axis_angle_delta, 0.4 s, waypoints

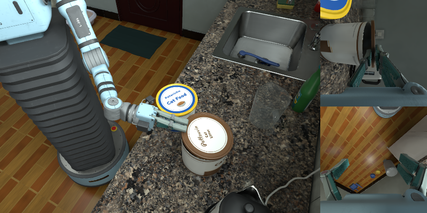R 553 -212 1126, 0 0 -100, 0 100 0, 120. L 593 460 1086, 53 84 -14, 7 12 99, 10. Camera 976 303 1713, -60 15 -78, 30 95 -6

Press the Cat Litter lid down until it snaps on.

right position: 0.0 0.0 0.0
left position: 0.0 -0.2 0.1; rotation: -0.86 0.45 0.24 2.1; gripper: 2.3
